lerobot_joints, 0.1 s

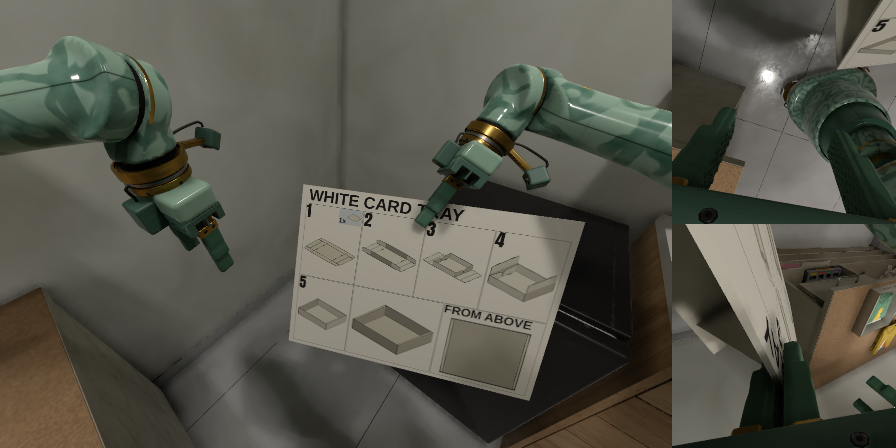R joints 102 34 -88 79 -81 107 -61, 471 -99 365, -37 53 -77, -86 12 49, 3. L joints 116 57 -93 124 142 -111 76, 379 221 352, 5 -6 -100, -46 -89 3, 69. Torso joints 378. Base. Head 6 40. Camera 136 9 624, 76 7 -64, 10 -100 0
{"right_j1.pos": 101.5, "right_j2.pos": 33.9, "right_j3.pos": -88.0, "right_j4.pos": 78.9, "right_j5.pos": -80.8, "right_j6.pos": 107.0, "right_j7.pos": -61.3, "right_grip.pos": 3, "left_j1.pos": 115.7, "left_j2.pos": 57.1, "left_j3.pos": -93.3, "left_j4.pos": 124.4, "left_j5.pos": 141.7, "left_j6.pos": -110.7, "left_j7.pos": 76.4, "left_grip.pos": 62, "t1.pos": 378.1, "forward.pos": 0.0, "left.pos": 0.0, "turn_left.pos": 0.0, "pan.pos": 5.6, "tilt.pos": 40.2}

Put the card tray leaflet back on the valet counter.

{"right_j1.pos": 101.5, "right_j2.pos": 33.8, "right_j3.pos": -88.0, "right_j4.pos": 78.4, "right_j5.pos": -80.7, "right_j6.pos": 107.4, "right_j7.pos": -61.7, "right_grip.pos": 0, "left_j1.pos": 115.7, "left_j2.pos": 56.8, "left_j3.pos": -93.3, "left_j4.pos": 124.1, "left_j5.pos": 141.7, "left_j6.pos": -110.7, "left_j7.pos": 76.4, "left_grip.pos": 62, "t1.pos": 378.1, "forward.pos": -43.3, "left.pos": -0.6, "turn_left.pos": 4.3, "pan.pos": 5.6, "tilt.pos": 40.2}
